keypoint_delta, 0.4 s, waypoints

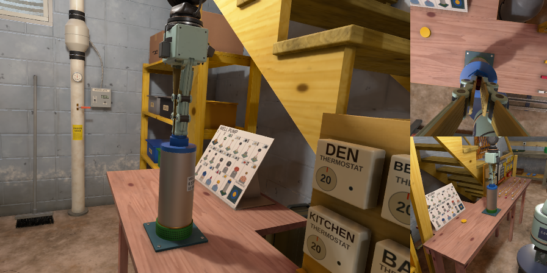R -61 81 681, 0 100 0, 40 0 -92, 10. Camera 386, 1 15 99, 100 -7 0

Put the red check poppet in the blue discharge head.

R500501500494499514506499486
